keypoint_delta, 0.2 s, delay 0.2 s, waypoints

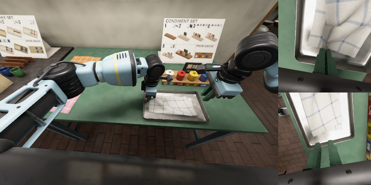R 287 326 234, 1 100 7, 6 -7 100, 17. L 55 428 298, 0 100 -1, -7 -1 -100, 2. Base. Head 4 52. Camera 457, 0 79 61, 100 0 0

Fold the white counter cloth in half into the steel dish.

R500500500500499500500499500 L500504502499501494499501503 B500500500 E498499
